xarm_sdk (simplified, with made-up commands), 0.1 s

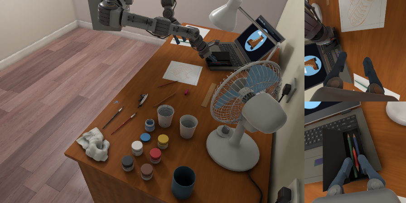R 620 -68 45, 71 7 -70, 10 -99 0, 14. L 415 32 108, 50 -36 -79, -64 45 -62, 40. Base. Camera 335 -1237 749, -6 73 -68, 100 9 1
right.set_servo_cartesian([620.0, -68.4, 45.4, 179.9, -45.7, 5.8])
right.set_gripper_position(171)
left.set_servo_cartesian([414.8, 31.6, 107.8, -142.0, 0.0, -125.3])
left.set_gripper_position(472)
base.move(0.0, 0.0, 0.0)

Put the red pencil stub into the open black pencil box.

right.set_servo_cartesian([592.9, -76.9, 77.6, 179.3, -44.2, 7.8])
left.set_servo_cartesian([414.8, 31.2, 107.8, -141.9, 0.0, -125.2])
